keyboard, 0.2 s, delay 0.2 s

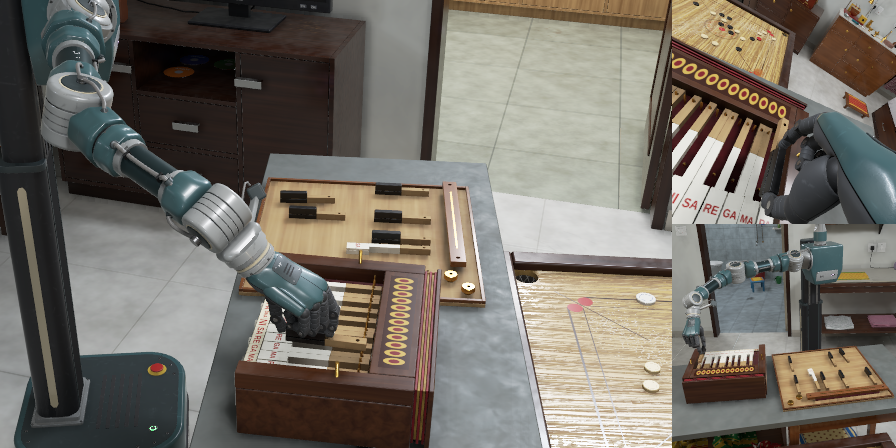R -27 795 1111, 6 99 15, 97 -2 -26, 34, tips 16 14 124, 22 83 126, 6 44 75, -10 40 66, -21 39 59. Base. Camera 960, 1 49 87, 100 -2 0

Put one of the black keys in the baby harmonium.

> x15
